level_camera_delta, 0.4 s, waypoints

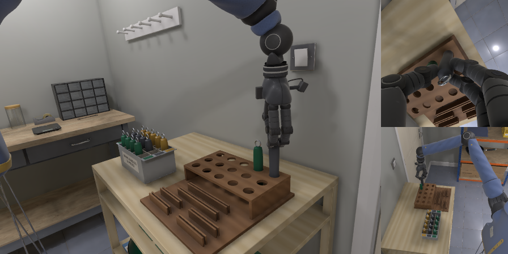R 215 245 635, 1 100 8, -2 8 -100, 15, tips 0 -20 176, 15 18 177, -15 17 178. Base. Camera 432, -3 28 96, 100 10 0

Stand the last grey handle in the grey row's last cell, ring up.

R484381508500500500486t500515494i500490496m500487495 B500500500
